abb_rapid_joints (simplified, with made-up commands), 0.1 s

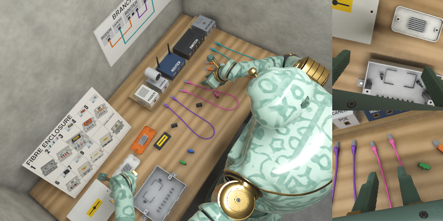R joints 19 41 -35 134 55 -112 87, 417 -217 148, 58 0 -82, 0 -100 0, 30. L joints 106 77 -123 117 -128 69 -153, 417 385 157, 27 0 -96, 0 -100 0, 110. Torso joints 423. Base. Camera 40 399 1303, 34 -30 -89, -81 -58 -11
T_ROB_R: MoveAbsJ [18.9,41.0,-35.2,133.9,54.8,-112.5,87.2], v10, fine, tool0;
T_ROB_R: g_MoveTo 30.0;
T_ROB_L: MoveAbsJ [106.4,76.7,-123.3,117.4,-128.1,69.2,-152.9], v10, fine, tool0;
T_ROB_L: g_MoveTo 110.0;
Set_torso [423.4];
Set_base [0.0,0.0,0.0];

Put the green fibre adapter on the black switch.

T_ROB_R: MoveAbsJ [19.1,44.2,-34.4,132.7,57.2,-106.9,80.4], v150, fine, tool0;
Set_base [0.1,0.0,0.0];
